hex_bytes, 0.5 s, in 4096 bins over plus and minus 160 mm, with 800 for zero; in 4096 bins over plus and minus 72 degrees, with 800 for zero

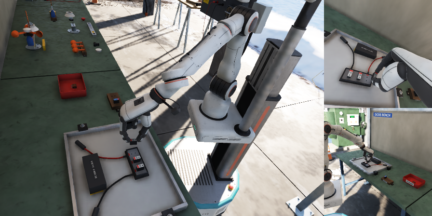R -24 623 569, 1 100 -7, -98 0 -17, 10, tips 21 42 176, 23 83 178, 9 64 89, -14 60 79, -31 59 73. Camera 716, 9 62 78, 99 -15 0

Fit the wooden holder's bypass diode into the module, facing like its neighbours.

89C7E2993805792752FFF800800800800800800800800800800800800800800800
